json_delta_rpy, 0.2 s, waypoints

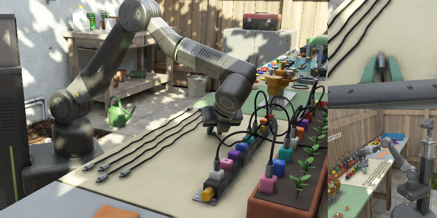R 443 -362 16, 20 68 -71, 96 -28 0, 24. Base. Camera -136 -1300 405, 38 88 -28, 92 -39 1

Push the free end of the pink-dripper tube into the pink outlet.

{"arm": {"position": {"x": -0.3, "y": 0.2, "z": -0.4}, "grip": 0.00}, "base": {"forward": 0.0, "left": 0.1, "turn_left": 0.0}}
